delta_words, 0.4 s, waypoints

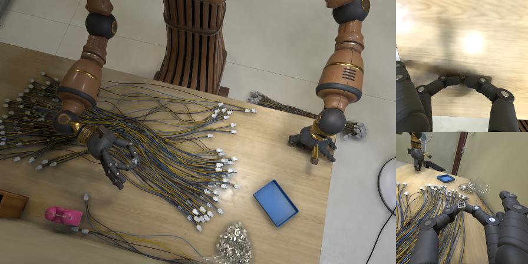R -189 917 202, 86 17 -47, -38 -38 -84, 4, tips 0 -13 145, 23 78 145, 0 9 146, -23 78 145. L 377 1053 286, -1 100 -5, -97 0 26, 7, tips 0 14 129, 23 -103 129, 0 -11 131, -23 -102 129. Camera 1056, 1 95 31, 100 -1 0

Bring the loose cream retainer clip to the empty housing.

R right 0 close 4t500508496i500500500m500487494r500500500 L right 0 close 7t500498499i500500500m500506498r500501501
